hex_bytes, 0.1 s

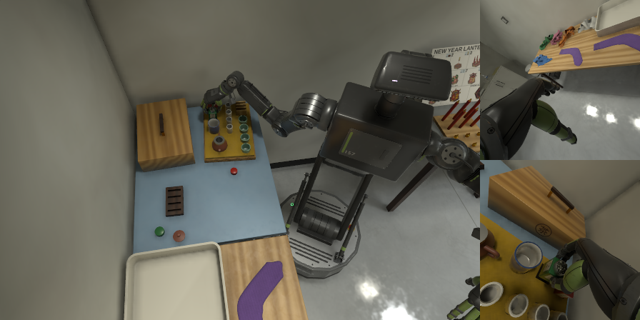R -138 1139 1029, -7 100 6, -100 -6 -7, 35, tips 15 20 124, 24 70 126, 6 70 125, -10 43 56, -22 42 50. L 591 892 136, 1 100 0, 65 -1 76, 96, tips 15 12 123, 21 -106 124, 4 -106 125, -13 -107 122, -28 -104 102. Base. Camera 1236, 0 84 54, 100 0 0

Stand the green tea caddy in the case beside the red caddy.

80E7EF80B7DA7DC801CA08008008008008008008008008008008008008008008007F9800803800800800000800800800800800800800800800800800800800800800800800800
